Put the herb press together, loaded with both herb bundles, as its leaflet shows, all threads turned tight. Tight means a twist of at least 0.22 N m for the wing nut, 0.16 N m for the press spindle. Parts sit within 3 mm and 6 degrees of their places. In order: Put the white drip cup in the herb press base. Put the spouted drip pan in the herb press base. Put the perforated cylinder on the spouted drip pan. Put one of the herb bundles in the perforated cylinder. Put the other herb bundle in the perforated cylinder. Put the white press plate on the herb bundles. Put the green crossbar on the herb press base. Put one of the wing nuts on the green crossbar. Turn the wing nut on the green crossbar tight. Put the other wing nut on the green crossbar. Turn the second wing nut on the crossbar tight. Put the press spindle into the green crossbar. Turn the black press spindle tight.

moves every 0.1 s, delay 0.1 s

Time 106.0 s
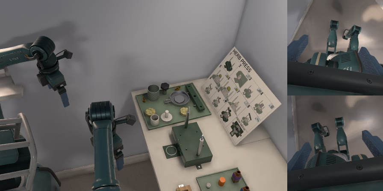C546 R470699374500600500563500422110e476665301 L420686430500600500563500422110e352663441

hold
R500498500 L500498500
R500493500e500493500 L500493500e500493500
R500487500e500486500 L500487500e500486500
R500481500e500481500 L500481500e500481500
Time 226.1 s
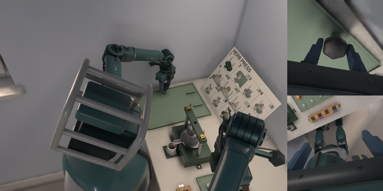C546 R547662330500600500506500400110e510627268 L526773526500600500569500572049e465690493

hold
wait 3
L500489500
L500478500
L500473498500499500500e489499500
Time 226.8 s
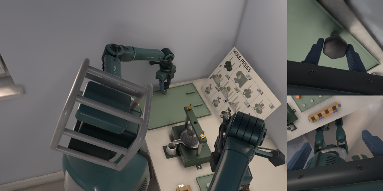C546 R547662331500600499506499400110e510628268 L526770526500600500569500572048e465689493

L501472496500498500500e490501499
L502472491500495500500
L504472485499492500500
L508473475499488500500
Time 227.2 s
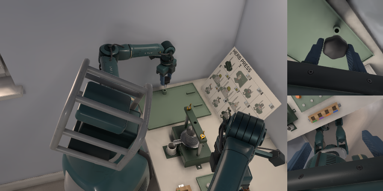C546 R547662330500600499506499400110e510628268 L527756522500600500564500577048e459689492

L510474468500484500500
L511475465500483500500
L511476464499482500500
L511477464499482500500
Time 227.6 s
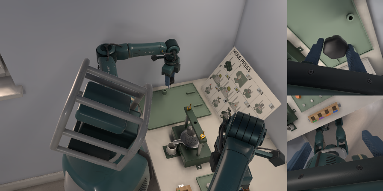C546 R547662330500600499506499400110e510628268 L531746509501600501545499589048e458688492

L512477464499482500500
L512476464499482500500
L511476464499483501500
L511476464499483501500
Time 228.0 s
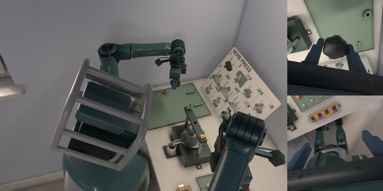C546 R547662330500600499506499400110e510628268 L536736494501600500519499598048e461688493

L511477465499482500500
L511477465500482500500
L511477464500482500500
L511479464499482500500
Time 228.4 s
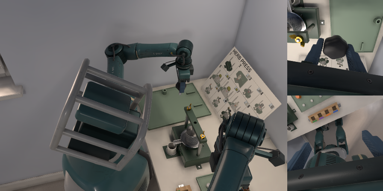C546 R547662330500600499506499400110e510628268 L541726478500600501493499600048e469689493

L511481464499482500500
L512484465499482501500e530497497
L512489465500482501500e530496496
L511493464500482500500e529495495
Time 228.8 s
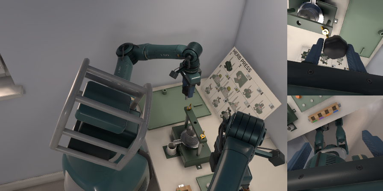C546 R547662330500600499506499400110e510627268 L546718462500600500466500594048e481688493

L511496464499482500500
L511499465499482500500
L511502465499482500500
L510502470500485500500
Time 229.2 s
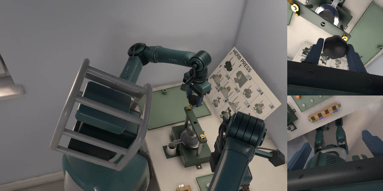C546 R547662330500600499506499400110e510628268 L552717444500600500439500579048e497686489

L508501477500488500500
L504501487
L501500496499498500500
hold
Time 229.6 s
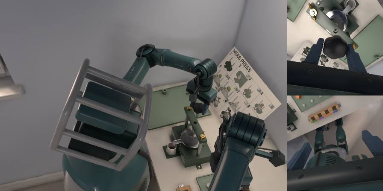C546 R547662330500600500506500400110e510628268 L554717438500600500431500572048e503686487

hold
L500511500
L499521500
L499523501
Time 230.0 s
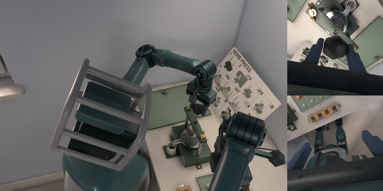C546 R547662330500600500506500400110e510628268 L554720438500600500430500572048e503687488

L500519501
L500515500
L500511500
L500506500
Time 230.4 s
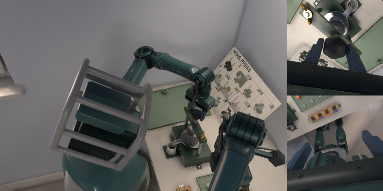C546 R547662330500600500506500400110e510628268 L554729438500600500431500572048e500689488

hold
hold
hold
L500507500
L500514500500503500500
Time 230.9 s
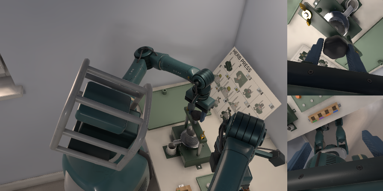C546 R547662330500600500506500400110e510628268 L554729438500600500431500572048e500690489

L500511500500517500500
L500504500501533499500
L500502500501545499500e500498501
L500502501500552500500
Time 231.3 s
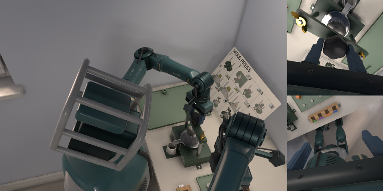C546 R547662330500600500506500400110e510628268 L554733438500600500451500587048e500691489

L500502501500555500500
L499502501501555500500
L500502501501555500500
L500502501501556500500
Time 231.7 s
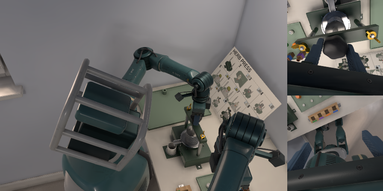C546 R547662330500600500506500400110e510628268 L554733438500600500528500596048e500691489

L500502502501556499500e500498500
L500502502502555499500
L500502502502555499500
L500502502501555499500
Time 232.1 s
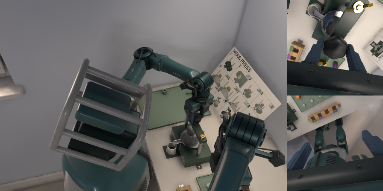C546 R547662330500600500506500400110e510628268 L554733438500600499594500534048e500691489

L500501502501555499500
L501501502501555499500
L501501502501555499500e499499501
L501501502501555499500
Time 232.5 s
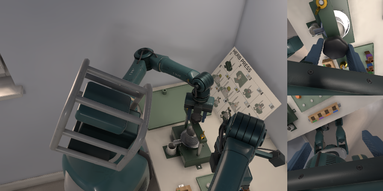C546 R547662330500600500506500400110e510628268 L554733438499600500593500463048e500692489

L501501502501555499500
L501501501501555499500
L501501501500555499500
L501501501500554499500e497498502
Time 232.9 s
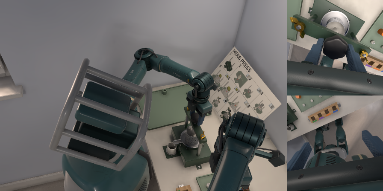C546 R547662330500600500506500400110e510627268 L553733438500600500535500406048e500692489

L501501501500549499500
L501501501500542499510
L501501501500525500509
hold
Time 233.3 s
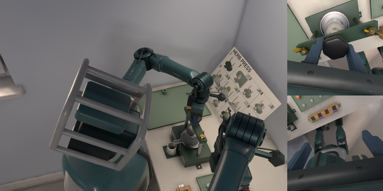C546 R547662330500600500506500400110e510627267 L554734438500600500464500407053e500691489

hold
hold
hold
L500500500500486500500
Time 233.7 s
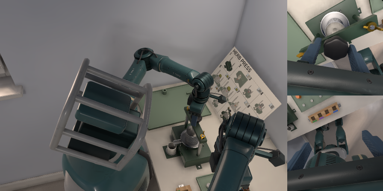C546 R547662330500600500506500400110e510627267 L554734438500600500457500410057e500692489

L500500500500471500500
L500500500500459500500
L500500500500451500500
L500500500500447500500
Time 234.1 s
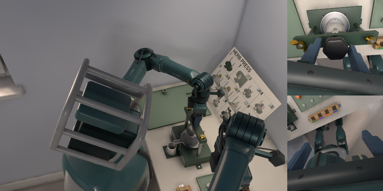C546 R547662330500600500506500400110e510627267 L554734438500600500514500401057e500692489

L500500500499446500500e500497500
L500500500499446500500
L500499500499446500500
L500500500499446501500
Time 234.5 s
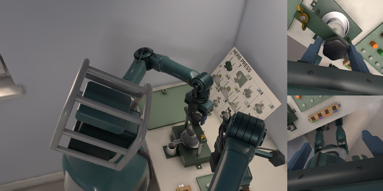C546 R547662330500600500506500400110e510628268 L554734438500600500576500435057e500691489

L500500500499446501500
L500500500500446500500
L500500500500446500500e501496500
L500500500500447500500
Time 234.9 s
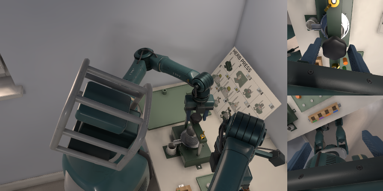C546 R547662330500600500506500400110e510627268 L554734438500600500599500511057e500692489

L500500500499446500500
L500500500499446500500
L500500500499446500500
L500500500500447501500
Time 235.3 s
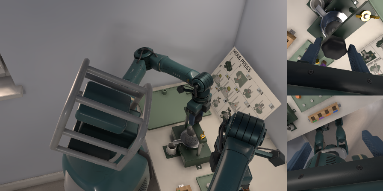C546 R547662330500600499506499400110e510627268 L554734438500600500560500580057e500691489

L500500500500447501500
L500500500500446500500e500497501
L500500500499446500500
L500500500499446500500
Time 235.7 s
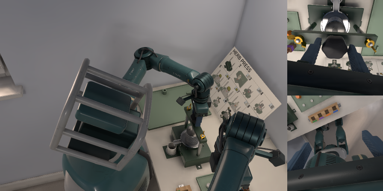C546 R547662330500600500506500400110e510627268 L554734438500600500473500596057e500690489

L500500500500446500500
L500500500500446500500
L500500500499446501500
L500500500499446501500
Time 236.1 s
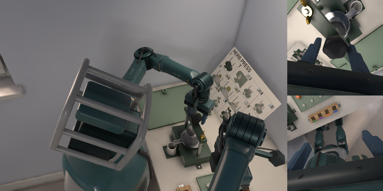C546 R547662330500600500506500400110e510627267 L554734438500600500411500545057e500691489

L500500500500448500500e500497501
L500500500500455500500
L500500500500465500500
L500501500500480500500
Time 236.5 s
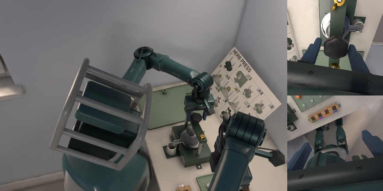C546 R547662330500600500506500400110e510627267 L554734438500600500402500480057e500690489

hold
hold
L499500500499500500479
hold
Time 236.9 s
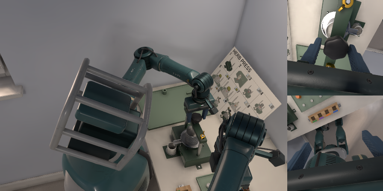C546 R547662330500600500506500400110e510627267 L554734438501600500403501474057e500690489

hold
hold
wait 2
L501500500501515500500
L501500500501530500500
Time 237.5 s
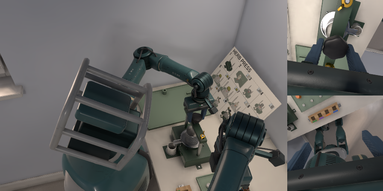C546 R547662330500600500506500400110e510627267 L553734438500600500403500477048e500690489

L501500500500542500500
L501500500500550500500
L500500500501553499500e501498500
L500500500501553499500
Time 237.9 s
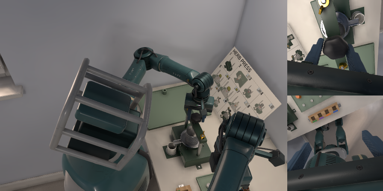C546 R547662330500600500506500400110e510627267 L554734438500600500405500533048e500691489

L500500500501554500500
L500500500500554500500
L500500500500554500500
L500500500501554500500
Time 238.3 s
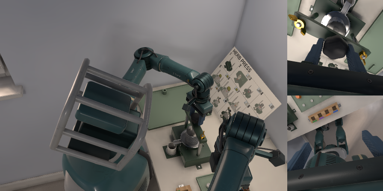C546 R547662330500600500506500400110e510627267 L554734438500600500459500591048e500691489

L499500500501554499500e499498501
L499500500501554499500
L499500501501554500500
L499500501501554500500
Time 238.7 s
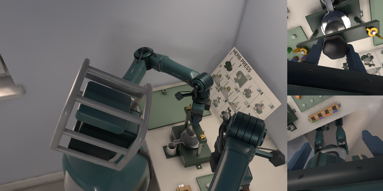C546 R547662330500600500506500400110e510627268 L554734438500600499548501588048e500691489

L499500501501554499500
L500500501501554499500
L500500502502554499500e500497501
L500500502502554498500
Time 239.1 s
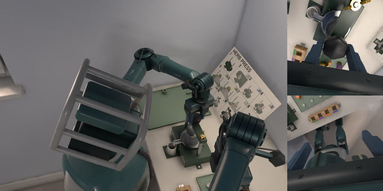C546 R547662330500600500506500400110e510627268 L554734438499600499594501535048e500692489

L500500502501553498500
L500500502500553499500
L501500502500554499500
L501500502500554498500
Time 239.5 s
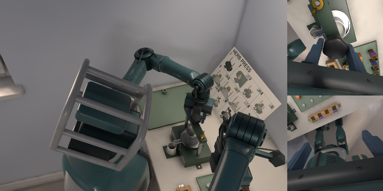C546 R547662330500600500506500400110e510628268 L553734438499600500590501456048e500691489

L501500502500554498500
L501500502500554499500e497497502
L501500501500554499500
L502500501500552499500
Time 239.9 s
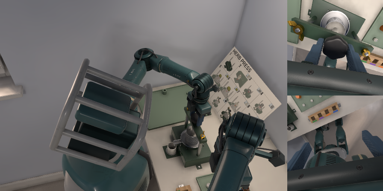C546 R547662330500600500506500400110e510627268 L553734438499600500528500404048e500691489

L502500501500545499500
L502500501500535499510
L502500501500520499509
hold
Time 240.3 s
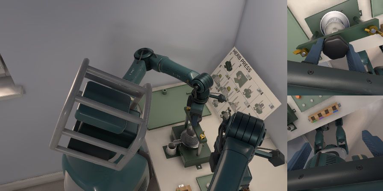C546 R547662330500600500506500400110e510627267 L553734438500600500462500408050e500692489

L500500500
hold
hold
hold
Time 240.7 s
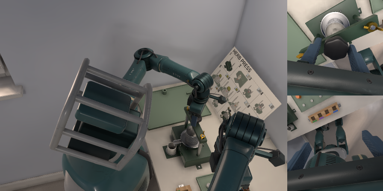C546 R547662330500600500506500400110e510627267 L554734438500600500457500410057e500692489

L500500500500486500500
L500500500500471500500
L500500500500460500500
L500500500499452500500
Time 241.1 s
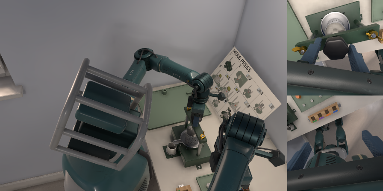C546 R547662330500600500506500400110e510627267 L554734438500600500484500401057e500692489

L500500500499448500500e499496501
L500500500499447501500
L500499500499447501500
L500500499500448500500
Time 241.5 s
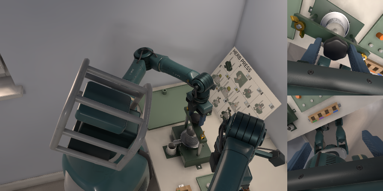C546 R547662330500600500506500400110e510627267 L554734438500600500567500425057e500691489

L500500500500448500500
L499500500499447500500
L499500500499447500500
L500500500499448501500
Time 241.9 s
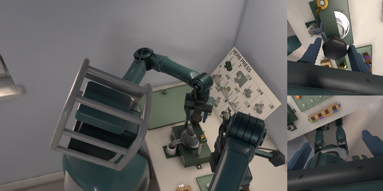C546 R547662330500600500506500400110e510627268 L554734438500600500599500486057e500691489

L501500500500448501500e502497500
L500500500500447500500
L500500500500447500500
L500500500499447500500
